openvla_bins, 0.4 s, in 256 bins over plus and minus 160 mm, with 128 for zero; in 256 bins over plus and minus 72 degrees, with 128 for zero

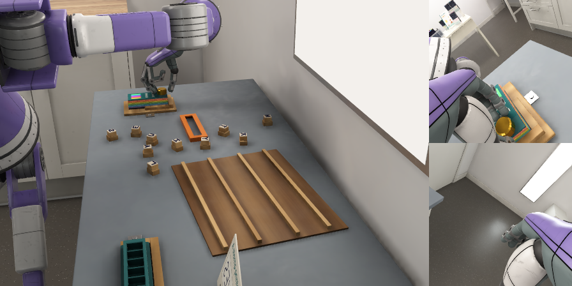R -506 -45 706, 3 90 43, 18 42 -89, 96, tips 15 -12 123, 21 106 124, 4 106 125, -13 107 122. L -147 -155 1430, 3 90 43, 100 -4 1, 31, tips 15 -24 125, 24 -69 125, 7 -70 126, -10 -40 66. Base. Camera 532, -3 -90 -43

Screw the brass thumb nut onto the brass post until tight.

128 128 128 128 128 128 255 128 128 128 128 128 128 128 128 128 128 128 128 128 127 128 126 67 100 81 128 128 128 128 128 128 128 128 128 128 128 128 128 128 128
